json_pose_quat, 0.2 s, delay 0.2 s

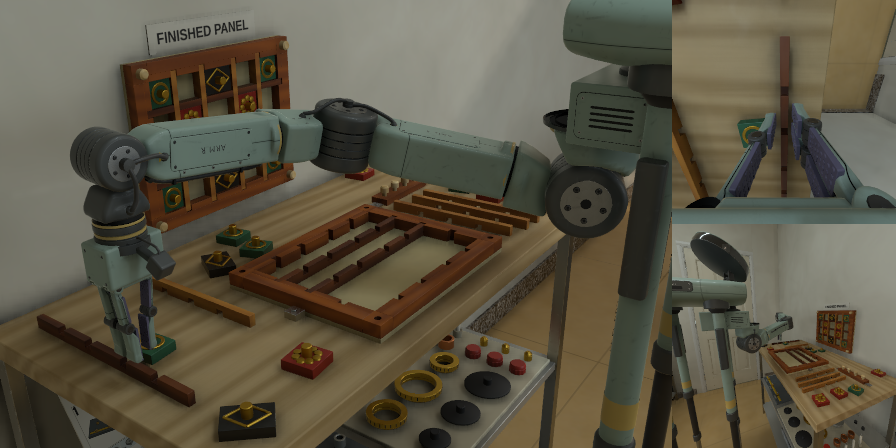R 617 513 61, -1 0 -100, 1 100 0, 20. Base. Camera -95 995 548, 57 -73 -38, -79 -61 -3
{"arm": {"position": [0.617, 0.513, 0.061], "rotation": [0.003, -0.005, -1.000, 0.000], "gripper": 0.020}, "base": [0.000, 0.000, 0.000]}

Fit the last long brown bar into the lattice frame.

{"arm": {"position": [0.617, 0.513, 0.046], "rotation": [-0.003, -0.005, -1.000, -0.001]}}
